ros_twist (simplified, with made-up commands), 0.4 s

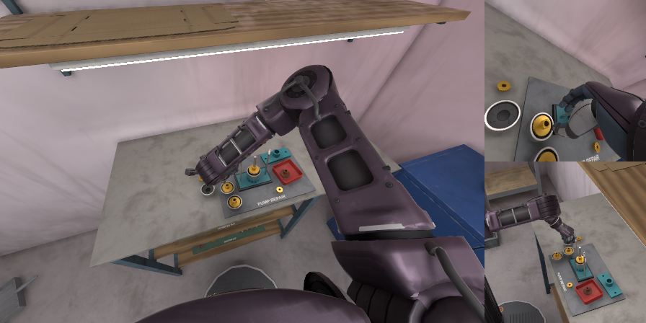R 461 10 1016, 0 -1 -100, 93 -38 0, 28, tips 13 19 105, 20 59 106, 5 59 106, -8 33 55, -18 32 50. Base. Head -7 52. Camera 127 -11 1522, 62 -7 -78, -12 -99 0

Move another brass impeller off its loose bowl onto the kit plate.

twist: {linear: {x: 0.000, y: 0.000, z: -0.060}, angular: {x: 0.00, y: 0.00, z: 0.00}}
gripper: {position: 0.027}
thumb: {thumb_x: 0.000, thumb_y: 0.000, thumb_z: 0.000}
index: {index_x: 0.000, index_y: 0.000, index_z: 0.000}
middle: {middle_x: 0.000, middle_y: 0.000, middle_z: 0.000}
ring: {ring_x: 0.000, ring_y: 0.000, ring_z: 0.000}
little: {little_x: 0.000, little_y: 0.000, little_z: 0.000}
cmd_vel: {linear: {x: 0.000, y: 0.000}, angular: {z: 0.000}}
head: {pan: 0.00, tilt: 0.00}
